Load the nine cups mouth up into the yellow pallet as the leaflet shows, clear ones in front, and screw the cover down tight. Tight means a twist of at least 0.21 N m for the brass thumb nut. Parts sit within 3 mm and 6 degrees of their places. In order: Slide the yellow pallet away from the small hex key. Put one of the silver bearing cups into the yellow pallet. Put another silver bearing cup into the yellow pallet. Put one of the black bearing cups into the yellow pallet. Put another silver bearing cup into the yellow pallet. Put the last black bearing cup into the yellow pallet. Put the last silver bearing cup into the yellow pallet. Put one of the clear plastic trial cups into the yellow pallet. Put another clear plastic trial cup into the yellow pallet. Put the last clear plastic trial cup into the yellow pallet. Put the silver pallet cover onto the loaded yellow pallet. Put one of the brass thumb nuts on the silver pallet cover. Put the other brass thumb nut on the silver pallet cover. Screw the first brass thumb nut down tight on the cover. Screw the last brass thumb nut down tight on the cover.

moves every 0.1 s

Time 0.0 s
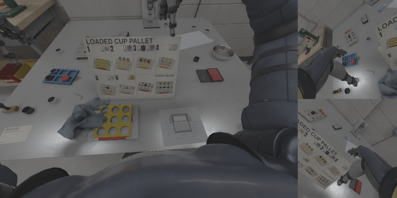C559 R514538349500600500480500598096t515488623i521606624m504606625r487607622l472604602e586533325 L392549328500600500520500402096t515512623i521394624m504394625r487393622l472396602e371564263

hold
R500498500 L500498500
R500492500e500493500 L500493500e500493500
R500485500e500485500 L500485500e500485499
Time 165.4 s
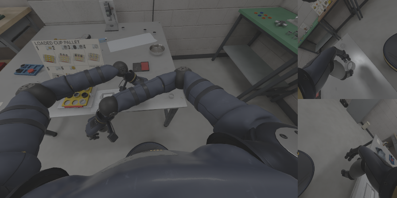C559 R442627277500600500408500462039t515519624i524574625m506573625r490540566l479540559e534578325 L488630339500600501400500497032t515477624i524431626m506431625r490459556l478459551e403571296

L448487497499490500500
L447493497500490500500e460490472
L447497497500490500500
L447499498499489500500
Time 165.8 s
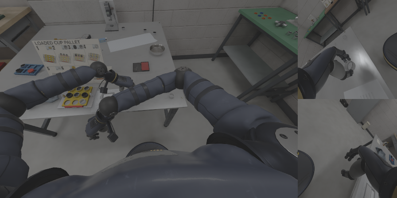C559 R442627277500600500408500462039t515519624i524574625m506573625r490540566l479540559e534578325 L465627338500600501402500482032t515477624i524431626m506431625r490457556l478459551e386568284

L447500498499489500500
L447500497500490501500
L447500497500490501500e476493468
L447500497500489500500e478491468
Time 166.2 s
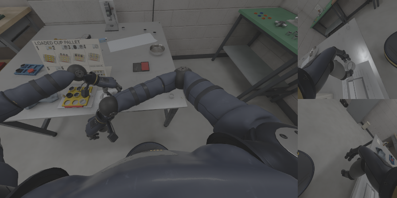C559 R442627277500600500408500462039t515519624i524574625m506573625r490540566l479540559e534578325 L445627337500600501405500468032t515477624i524431626m506431625r490457556l478459551e375566269

L447500498500489500500e481492469
L447500498500490500500e484493470
L446500498499490500500
L446500497499489500500
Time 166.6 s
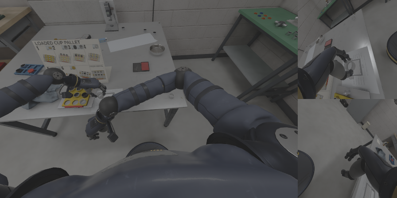C559 R442627277500600500408500462039t515519624i524574625m506573625r490540566l479540559e534578325 L422627336500600500411500454032t515477624i524431626m506431625r490457556l478459551e368563256

L447500497500489501500
L447500497500489501500
L447500497500490500500
L447502497500490500500
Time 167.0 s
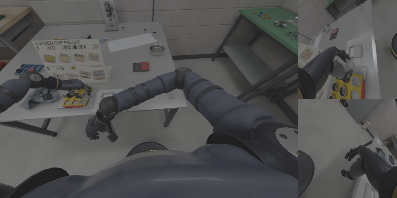C559 R442627277500600500408500462039t515519624i524574625m506573625r490540566l479540559e534578325 L396627334500600500421500438032t515477624i524431626m506431625r490457556l478459551e364561246

L447504498500489500500e496494486
L450507498500490500500
L455511498500491501500
L466515498500493501500
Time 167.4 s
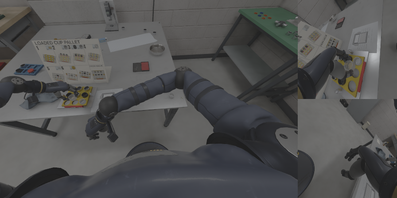C559 R442627277500600500408500462039t515519624i524574625m506573625r490540566l479540559e534578325 L376631333500600500431500428032t515477624i524431626m506431625r490457556l478459551e363560242

L481515499
L493511500500499500500
L498505500
L500501500
